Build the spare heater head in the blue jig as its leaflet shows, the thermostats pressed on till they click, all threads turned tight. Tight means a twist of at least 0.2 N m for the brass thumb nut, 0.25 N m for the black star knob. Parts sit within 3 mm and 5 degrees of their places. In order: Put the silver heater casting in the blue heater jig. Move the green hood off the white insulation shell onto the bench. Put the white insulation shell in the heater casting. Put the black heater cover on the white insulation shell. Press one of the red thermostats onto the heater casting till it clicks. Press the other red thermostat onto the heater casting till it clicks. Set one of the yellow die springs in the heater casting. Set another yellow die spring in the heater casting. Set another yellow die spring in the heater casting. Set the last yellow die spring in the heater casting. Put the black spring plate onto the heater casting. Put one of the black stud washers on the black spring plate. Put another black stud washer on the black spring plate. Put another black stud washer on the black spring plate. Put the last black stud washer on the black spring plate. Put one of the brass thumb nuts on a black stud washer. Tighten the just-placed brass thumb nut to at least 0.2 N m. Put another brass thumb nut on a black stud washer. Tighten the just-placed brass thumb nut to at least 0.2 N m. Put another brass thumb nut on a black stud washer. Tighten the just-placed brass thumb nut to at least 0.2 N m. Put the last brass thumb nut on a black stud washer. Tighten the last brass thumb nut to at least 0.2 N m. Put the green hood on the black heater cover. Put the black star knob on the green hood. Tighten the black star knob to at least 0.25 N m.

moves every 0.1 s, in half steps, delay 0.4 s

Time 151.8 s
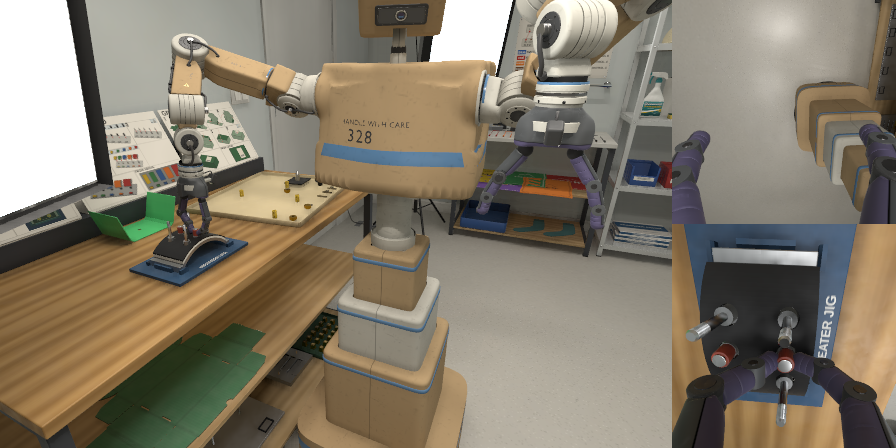C523 R405599483492600498590506457008t500489644i500513645e405494525 L573550380500600500410500543126t500575646i500426647e616472414

hold
hold
hold
R500506503
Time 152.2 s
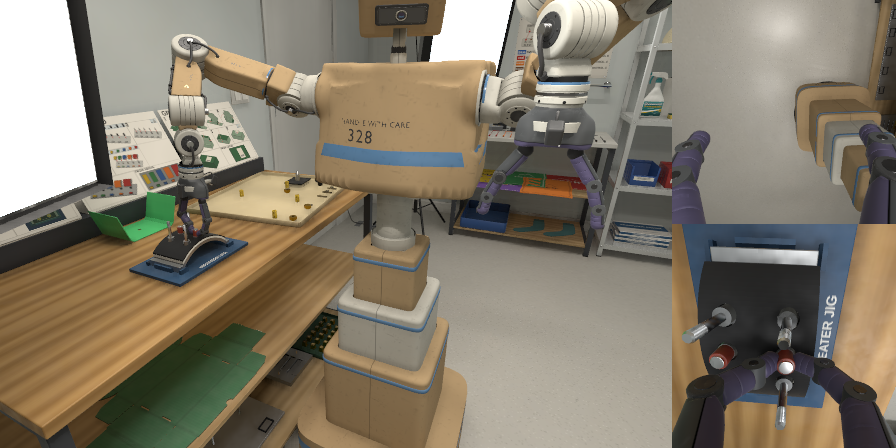C523 R405600483492600498590506457007t500489644i500513645e405494525 L573550380500600500410500543126t500575646i500426647e616472414

R499506504
hold
R501508506
hold
R501510506
hold
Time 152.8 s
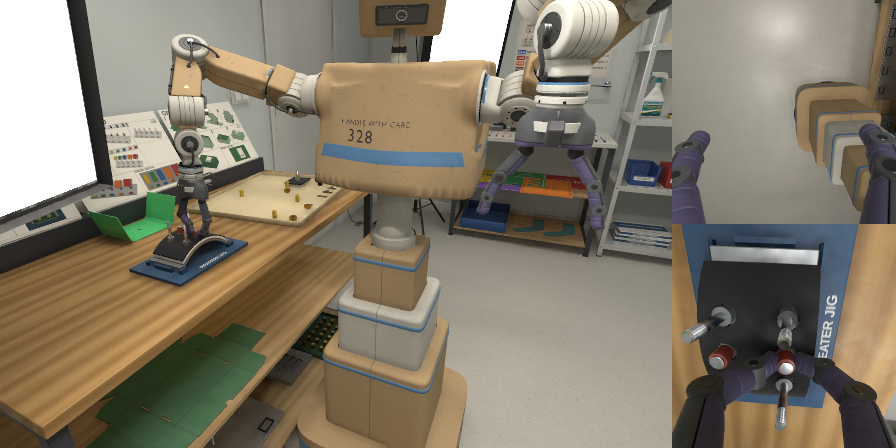C523 R405600483492600498590506457007t500489644i500513645e405494525 L573551380500600500410500543126t500575646i500426647e616472414

hold
R501506506t500523488i500465480
R501502506t500508496i500487495
Rt500499500i500501500
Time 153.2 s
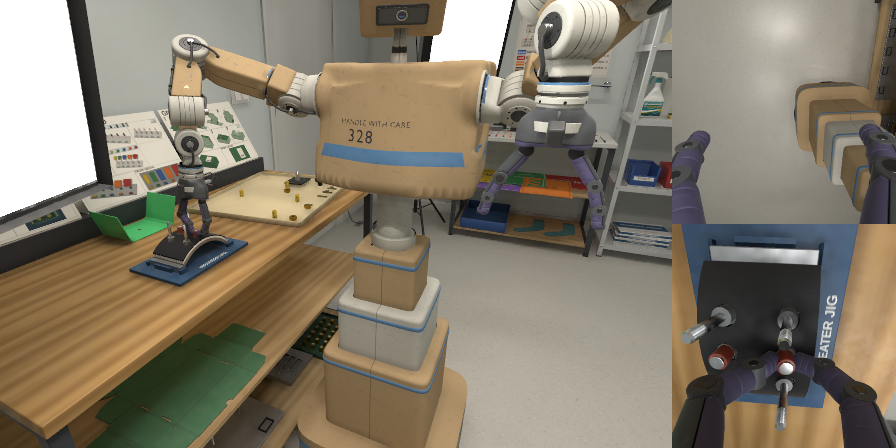C523 R405600483492600498590506457007t500489644i500513645e404494525 L573551380500600500410500543126t500575646i500426647e616472414

R501502506t500497500i500502500
R500494503502500497500t500497500i500503500
R500486503504500491500
R502476501504500488500
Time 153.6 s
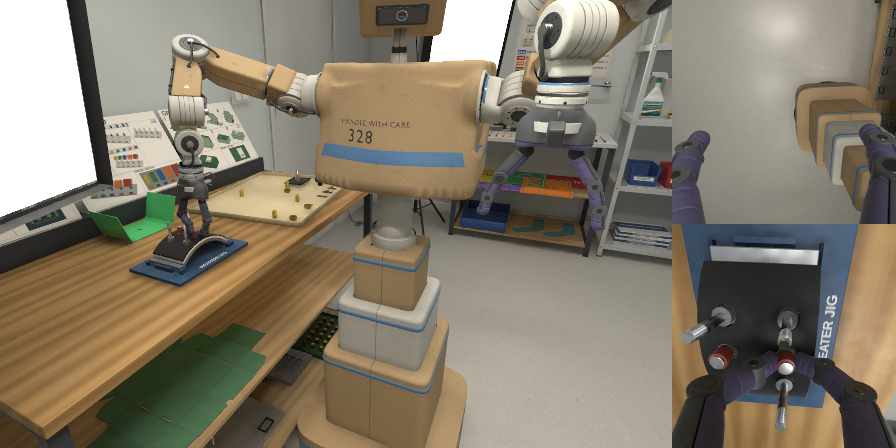C523 R405600483492600498590506457010t500488644i500514645e405494525 L573551380500600500410500543126t500575646i500426647e616472414

R502470501503500490500
R502478501t500499500
Rt500497501i500502501
Rt500496501i500503501
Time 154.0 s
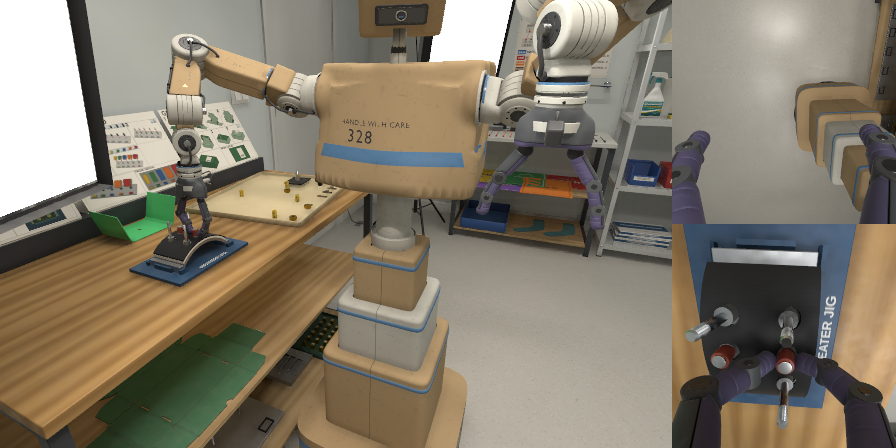C523 R405598483498600500590502457015t500485644i500517645e405493526 L573550380500600500410500543126t500575646i500426647e616472414

Rt500496501
Rt500502501i500497501
Rt500503501i500497501
R503496502i500496501
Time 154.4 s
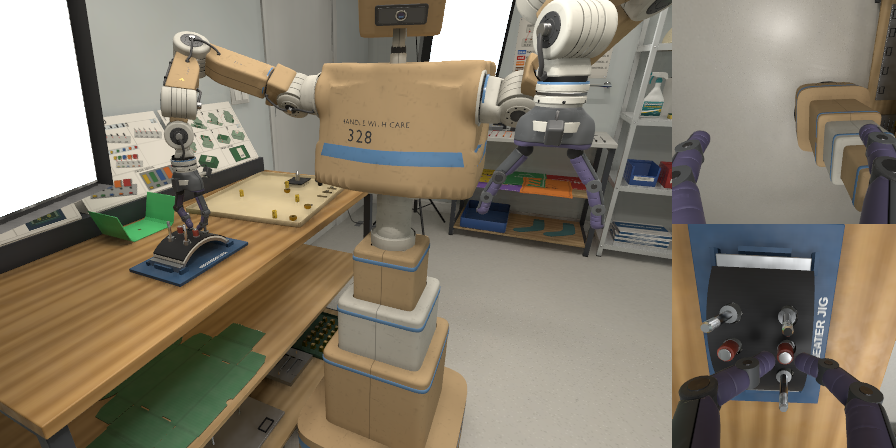C523 R405595483500600500590500457018t500483645i500518645e405492527 L573550380500600500410500543126t500575646i500426647e616472414

Rt500504500i500495500
Rt500505500i500494500
Rt500505500i500494500
Rt500505500i500494500
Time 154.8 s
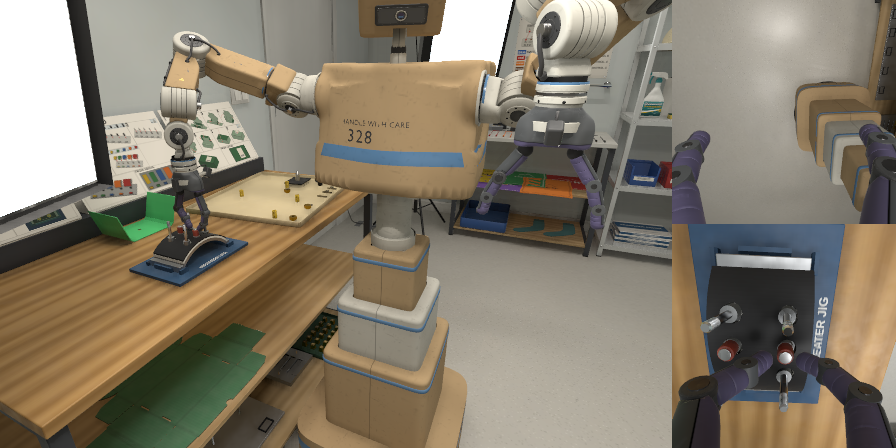C523 R405595483500600501590500457016t500484646i500516647e405492527 L573550380500600500410500543126t500575646i500426647e616472414

Rt500505500i500494500
Rt500505500i500499499
Rt500505498i500490496
Ri500490495
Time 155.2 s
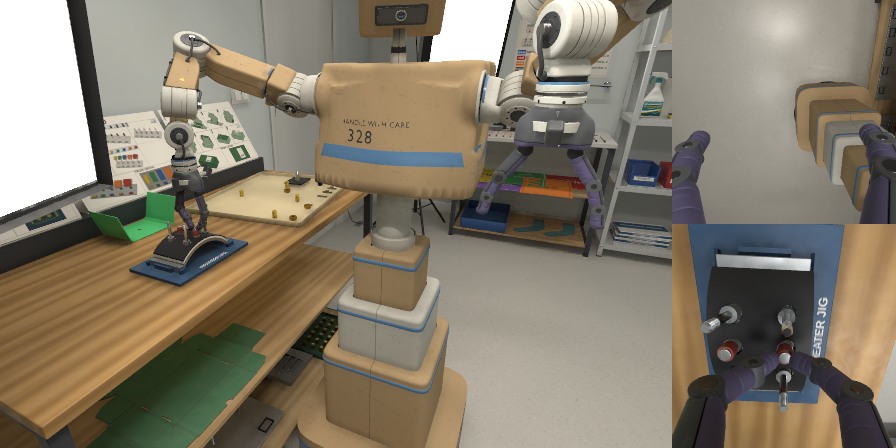C523 R405595483500600501590500457006t500489646i500511647e405492527 L573550380500600500410500543126t500575646i500426647e616472414

Rt500504497i500489496
Rt500504498
Rt500505498i500489496
Rt500506498i500488495
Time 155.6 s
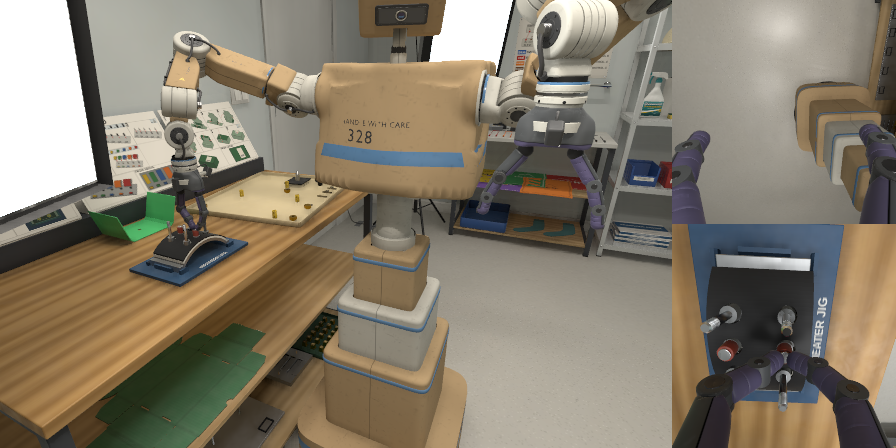C523 R406595483500600500590500457000t500494645i500508647e405492527 L573550380500600500410500543126t500575646i500426647e616472414

R499500502500500500500t500507497i500486494
Ri500485493
R499502502t500508496i500484492
R499506502t500509496i500483492
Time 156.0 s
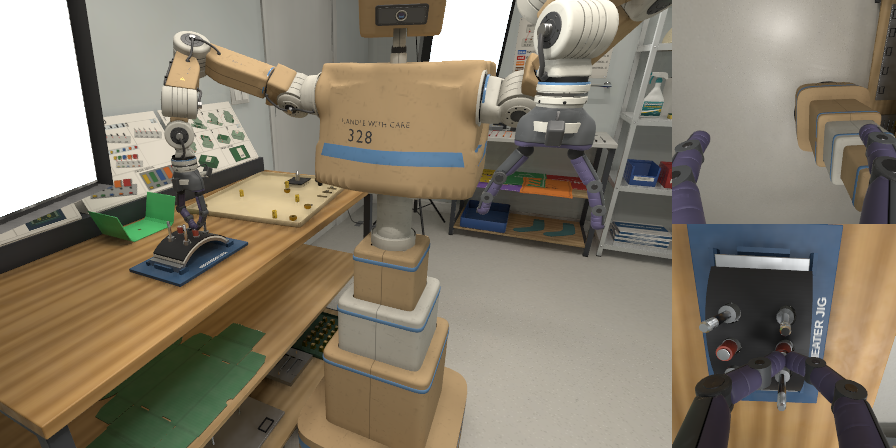C523 R406595483500600500590500457000t500494645i500508647e405492527 L573550380500600500410500543126t500575646i500426647e616472414

R499510502t500510495i500481491
R498512503
R498514503t500511494i500479489
Rt500512494i500478488
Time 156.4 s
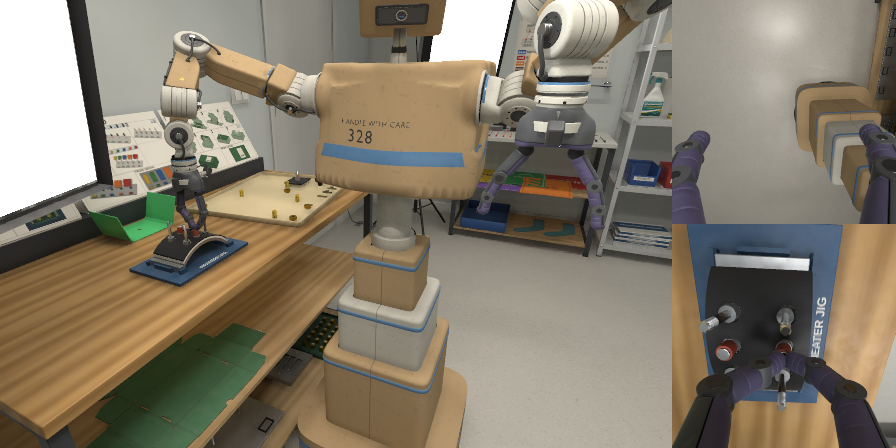C523 R406595483500600500590500457000t500494645i500508647e405492526 L573550380500600500410500543126t500575646i500426647e616472414

R499498502t500513494i500477488
R498498503t500514493i500476487
Ri500474486
Rt500515492i500473485
